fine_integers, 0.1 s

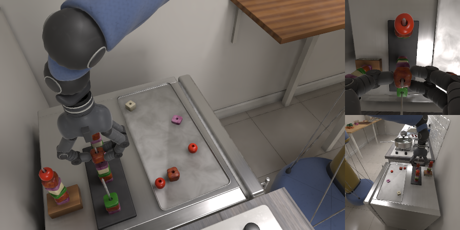R 1033 -61 974, 0 0 -100, -100 -1 0, 27, tips 0 -26 158, 15 23 160, -15 23 159. Camera 971 361 1548, -20 -64 -74, -95 31 -1
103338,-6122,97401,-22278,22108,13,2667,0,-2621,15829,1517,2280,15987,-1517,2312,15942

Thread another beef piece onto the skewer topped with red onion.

103402,-6091,95751,-22256,22098,-22,1177,0,-2326,15720,1517,2005,15895,-1517,2105,15857
